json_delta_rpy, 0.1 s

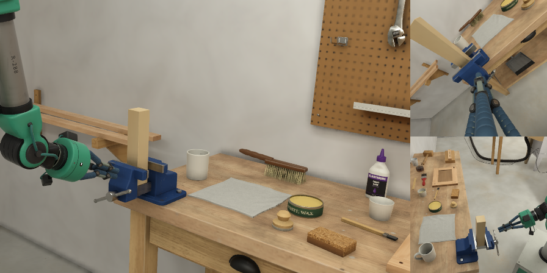R 503 -376 130, 65 -64 -41, -70 -71 0, 2. Camera -767 -399 562, 95 -17 -24, -16 -99 6

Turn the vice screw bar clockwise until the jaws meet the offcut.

{"arm": {"position": {"x": 5.0, "y": -5.7, "z": -5.0}, "rotation": {"roll": 0.2, "pitch": 0.1, "yaw": 0.0}, "grip": 0.00}}
